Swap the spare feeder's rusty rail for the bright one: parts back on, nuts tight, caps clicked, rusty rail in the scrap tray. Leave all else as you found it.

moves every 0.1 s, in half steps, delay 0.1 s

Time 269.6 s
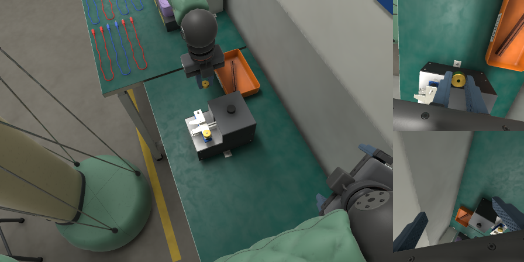C562 R558628294518580557443556440110e435631228 L491669380500600500592500540023e439583491

L487490471500394500500
L487492471500392500500
L487496469500390500500e503544471
L487498471502390499500e502544469
L490500472502392499500e497548468
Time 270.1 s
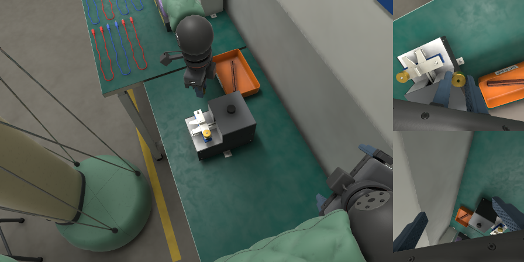C562 R558628294518580557443556440110e435631228 L488667372500600500519500598023e438594487

L487504471500392500500e493554468
L487508471500394500500e492556466
L488512472500396500500e490556467
L491514478502414499500e491548469
L490516482500434500500e491540473
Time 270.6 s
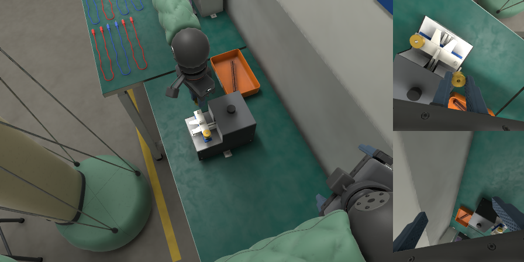C562 R558628294518580557443556440110e435631228 L486669364499600500431500573023e435606480

L494518492499462498500
L497518497499484498500
L496512500
hold
L498498501500500500500
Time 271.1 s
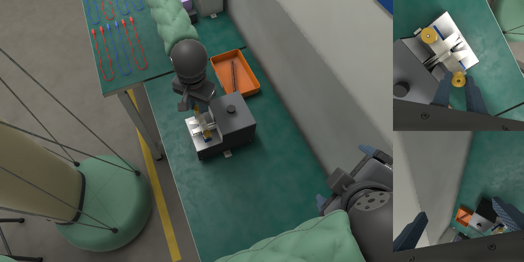C562 R558628294518580557443556440110e435631228 L485674362500600500412500547023e433613477

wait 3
L497498503
L496500502
L496504502
L498508501
L498510501
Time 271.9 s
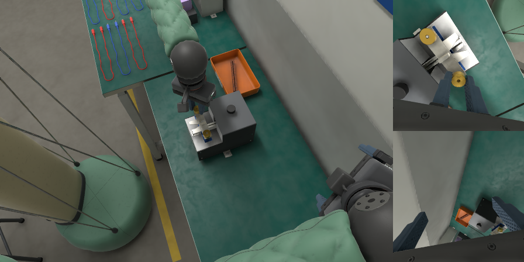C562 R558628294518580557443556440110e435631228 L485675361500600500412500547023e433613477

L498510501
L498508501
L497506503
L497504503
hold
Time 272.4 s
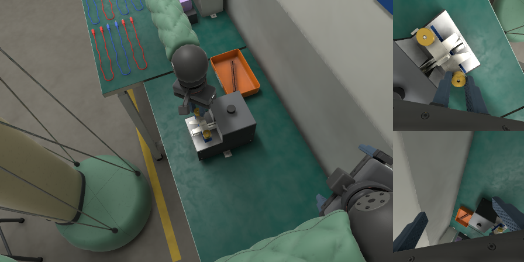C562 R558628294518580557443556440110e435631228 L485677361500600500412500547023e432614476

hold
hold
L496502502500528500500
L496502502500558500500
L496502502500586500500
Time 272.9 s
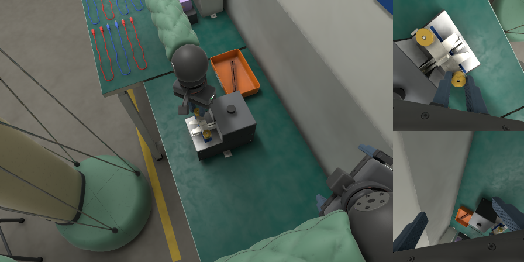C562 R558628294518580557443556440110e435631228 L485677361500600500415500553023e433614476

L496502502500600500500e531456502
L496502502500610500500
L496502502500610500500
L496502502500610500500
L496502502498610501500
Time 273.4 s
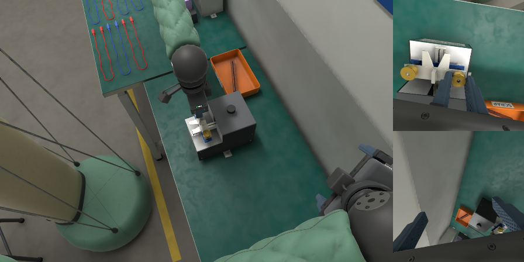C562 R558628294518580557443556440110e435631228 L485677361500600500485500599023e439603478

L496502502498610501500e528456495
L496502502500612500500
L496502502500612500500
L496502502500610500500
L496502502500612500500
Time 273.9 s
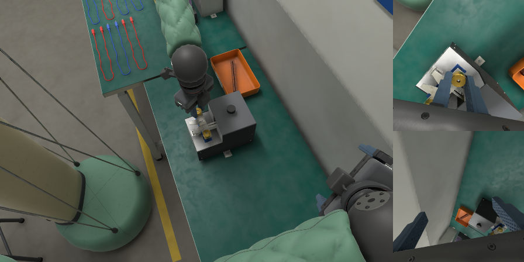C562 R558628294518580557443556440110e435630228 L485678361500600500573500568023e446592478

L496502502500610500500e526460489
L496502502500610500500
L496502502500612500500
L496502502500612500500
L497502503500610500500
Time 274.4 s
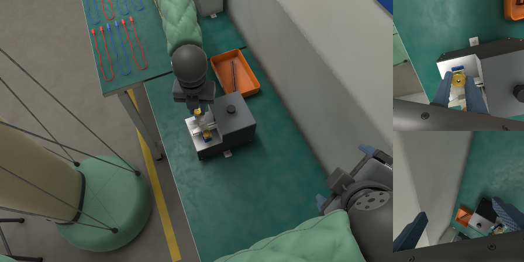C562 R558628294518580557443556440110e435631228 L485678361500600500597500478023e451581476

L497502503500610500500e523464482
L496502502500608500500
L498502501500612500500
L498502501500610500500
L498502501500610500500
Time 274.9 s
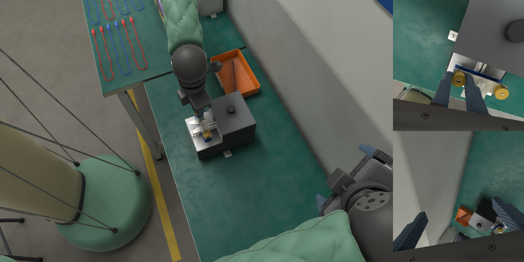C562 R558628294518580557443556440110e435630228 L485678361500600500536500407023e456571474

L498502501500608500500e521466478
L498502501500610500500
L498502501500608500500
L498502501500596500500
L498502501500576500500
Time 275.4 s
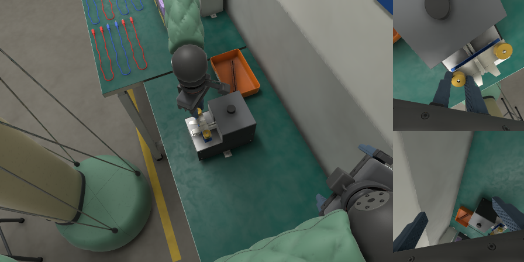C562 R558628294518580557443556440110e435631228 L485678361500600500444500417023e460562470

L498502501500546500500
hold
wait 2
L498498501
hold
hold
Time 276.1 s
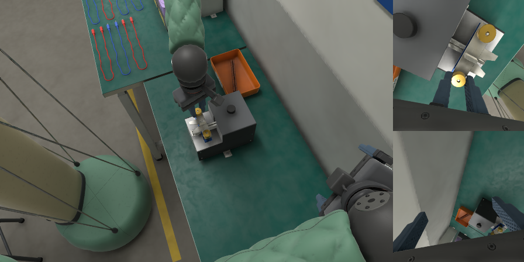C562 R558628294518580557443556440110e435631228 L485678362500600500418500443023e461559468

hold
L496496502
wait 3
L496496502500500500512
hold
hold
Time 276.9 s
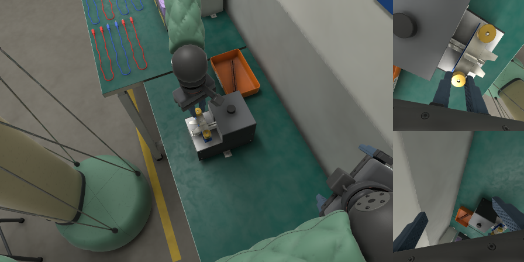C562 R558628294518580557443556440110e435631228 L485678362500600500418500443023e461559468

hold
L499500503500492500500
L499502503500466500500
L498504501499434498500
L498502501499408498500
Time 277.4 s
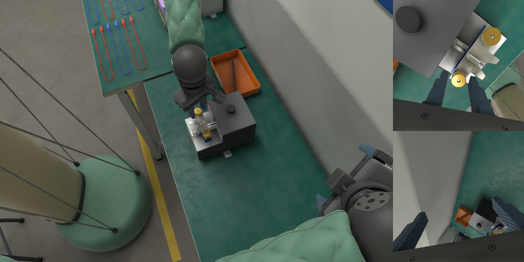C562 R558628294518580557443556440110e435631228 L485678362500600500428500430035e461560469

L497500503500394500500
L497496503500386500500e486542508
L496498502500384500500
L497498499500384500500
L498498501500382500500e485542506
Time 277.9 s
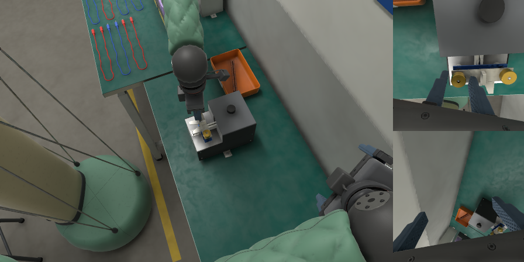C562 R558628294518580557443556440110e435631228 L485678362500600500517500401035e457569473

L497498503499384498500
L497498503499380498500
L496498502500378500500
L498498501500378500500e483546501
L498498501500378500500
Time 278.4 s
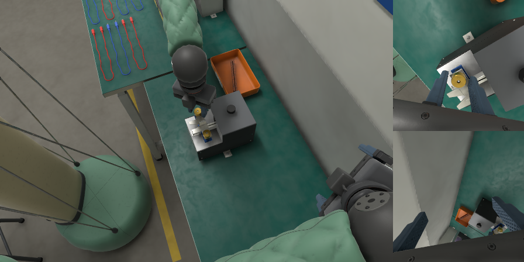C562 R558628294518580557443556440110e435631228 L485678361500600500595500467035e452580476

L498498501500380500500
L496498502500382500500
L497498503502378499500e480546498
L496498502501378497500
L498498501499376498500
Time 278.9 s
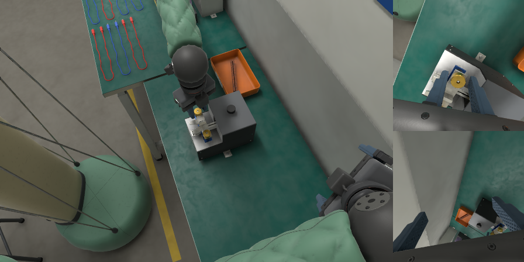C562 R558628294518580557443556440110e435631228 L485678362500600500573500569035e446592478

L498498501500380500500e478548494
L498498501500376500500
L498498501500378500500
L496498502500378500500e476550490
L496496502502378499500
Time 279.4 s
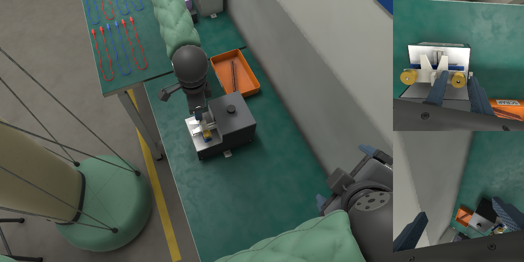C562 R558628294518580557443556440110e435631228 L485678361500600500473500596035e439604478

L498496501502380499500
L498498501500394500500
L499500503500412500500
L496500502500442500500
hold
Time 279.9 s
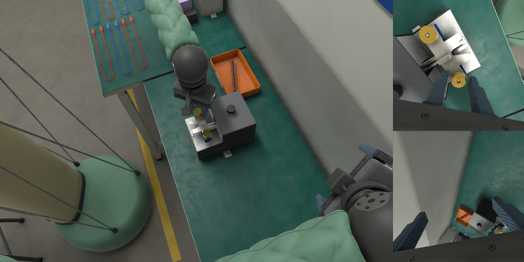C562 R558628294518580557443556440110e435631228 L485678361499600500407499536035e431616476

L499496503499496498500
hold
L496498502500500500465
L496498502
hold
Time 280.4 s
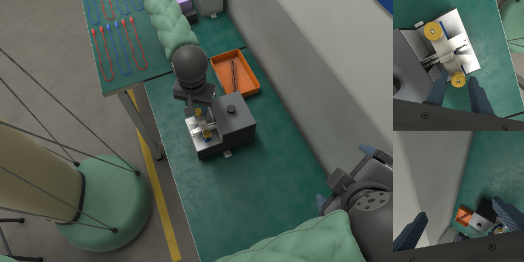C562 R558628294518580557443556440110e435631228 L485678361500600500405500531034e430618476

hold
L496496502500502500500
L496496502500522500500e514484496
L496496502500550500500
L496496502500578500500
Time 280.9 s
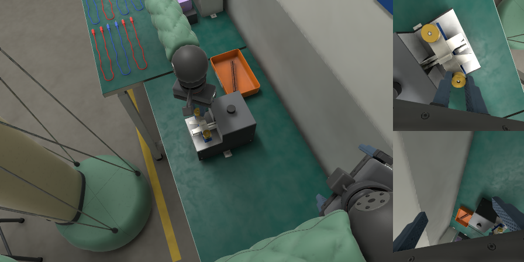C562 R558628294518580557443556440110e435631228 L485678361500600500409500541022e431617476

L496496502500598500500
L496498502500608500500
L496498502500610500500e535452500
L496498502500610500500
L496498502500610500500
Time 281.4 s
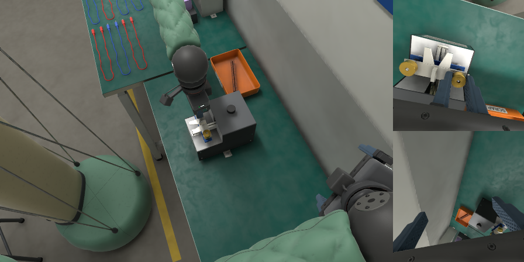C562 R558628294518580557443556440110e435631228 L485678361500600500475500597022e438606477

L496498502500608500500
L496498502500610500500
L496498502500608500500e528456495
L496498502500608500500
L496498502500610500500
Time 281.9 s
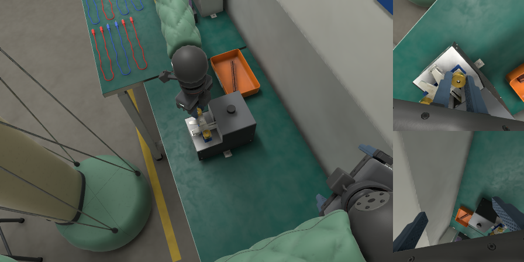C562 R558628294518580557443556440110e435631228 L485678361500600500566500575022e444595478

L496498502500608500500
L496498502500610500500
L496498502500610500500e525462487
L496498502500608500500
L496498502500608500500
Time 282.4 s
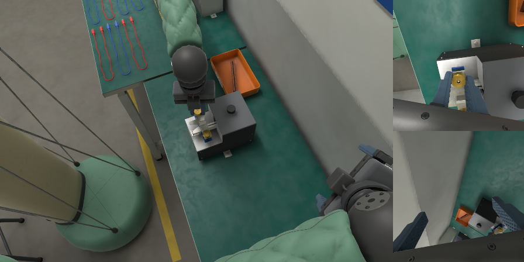C562 R558628294518580557443556440110e435631228 L485678361500600500599500487022e450584477

L496498502500608500500e522462486
L496498502500608500500
L496498502500608500500
L498498501500610500500
L498498501500608500500
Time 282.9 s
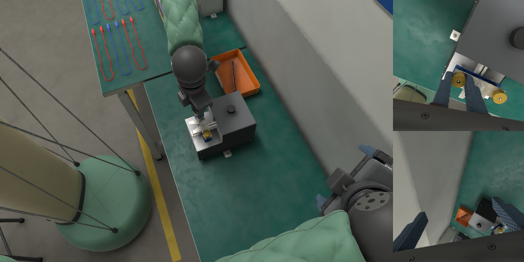C562 R558628294518580557443556440110e435631228 L485678361500600500546500411022e455574474

L498498501500610500500e521466478
L496498502500610500500
L498498501500606500500
L498498501500596500500
L498498501500580500500
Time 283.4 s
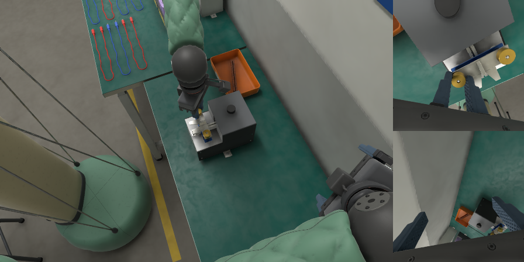C562 R558628294518580557443556440110e435631228 L485678361500600500454500411022e459565471

L496498502500552500500
L496498502500522500500
hold
hold
L498498501500500500513
hold
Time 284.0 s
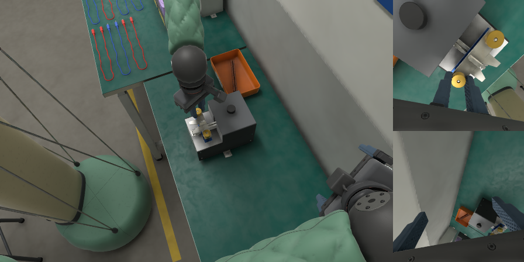C562 R558628294518580557443556440110e435631228 L485678361500600500429500430022e460561469

hold
hold
L499498503500488500500
L497498503500460500500e499512498
L497496503500430500500
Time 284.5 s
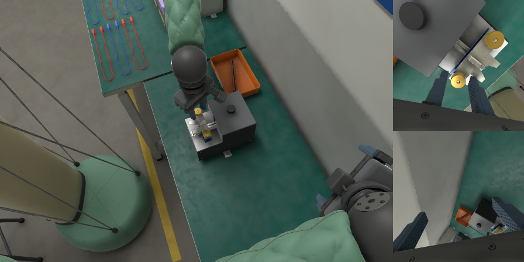C562 R558628294518580557443556440110e435631228 L485678361500600500431500428035e460562469

L498496501500404500500
L496498502500388500500
L496500502500382500500
L496498502500382500500
L498498501500384500500e485540506
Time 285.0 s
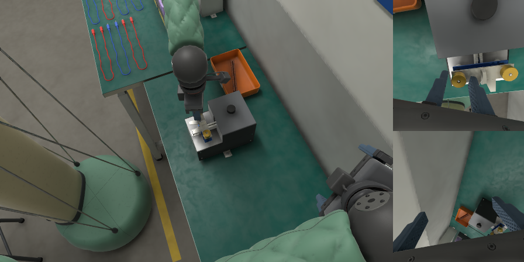C562 R558628294518580557443556440110e435631228 L485678361500600500508500400035e457569473

L496498502499380498500
L499496503499380498500
L496498502500382500500
L498498501500380500500
L498498501500380500500e483544501
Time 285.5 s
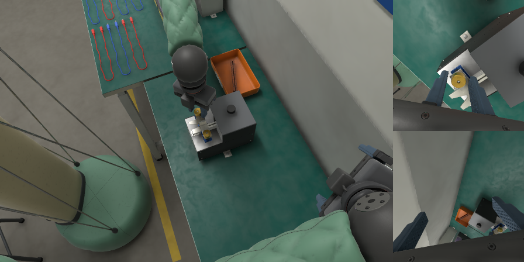C562 R558628294518580557443556440110e435631228 L485678361500600500590500457035e452580476

L499498503500382500500
L497498503500380500500
L496498502500382500500
L498498501501384497500e481544497
L498498501502382499500
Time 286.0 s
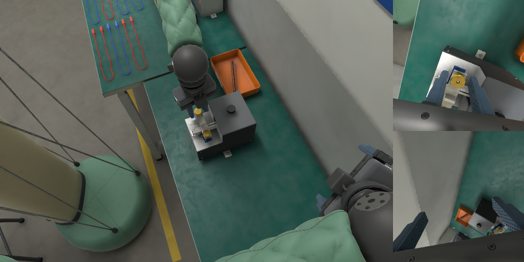C562 R558628294518580557443556440110e435631228 L485678362499600500582501557035e446591478

L498498501500382500500
L496498502500382500500
L496498502499382498500e477546492
L498498501499382498500
L498498501500384500500
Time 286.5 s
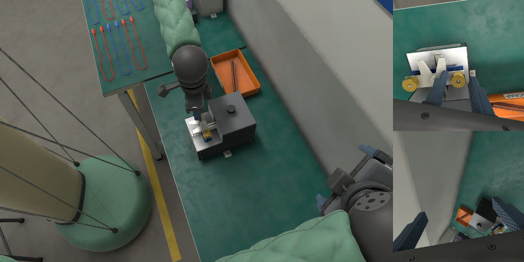C562 R558628294518580557443556440110e435631228 L485678361500600500490500599035e439603478

L496500502500382500500
L498498501500386500500e477546486
L498498501502404499500
L498498501502430499500
L498498501500464500500
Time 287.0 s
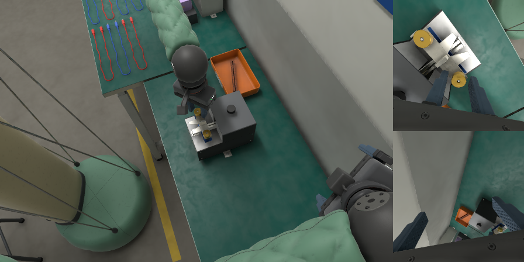C562 R558628294518580557443556440110e435631228 L485678361500600500411500546035e432615476

L497498503
L499496503500498500500
hold
hold
L497496503499500498465
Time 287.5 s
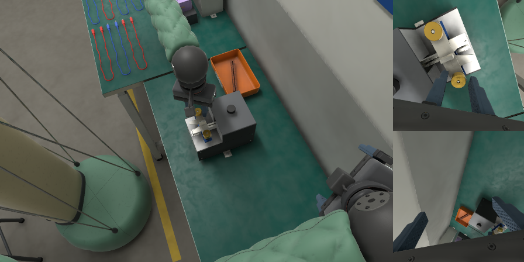C562 R558628294518580557443556440110e435631228 L485678361500600500405500530035e431617476

hold
hold
L498498501
hold
hold
hold
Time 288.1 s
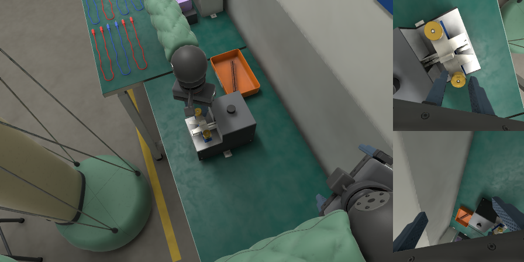C562 R558628294518580557443556440110e435631228 L485678362500600500405500530034e431617476

hold
hold
hold
L496498502500512500500
L496498502500538500500
L496498502500566500500
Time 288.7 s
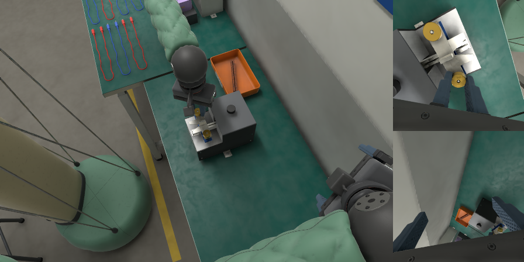C562 R558628294518580557443556440110e435631228 L485678362501600500407501536022e431617476

L496498502500588500500
L496498502500602500500e535454500
L496498502500608500500
L496498502500610500500
L496498502500608500500
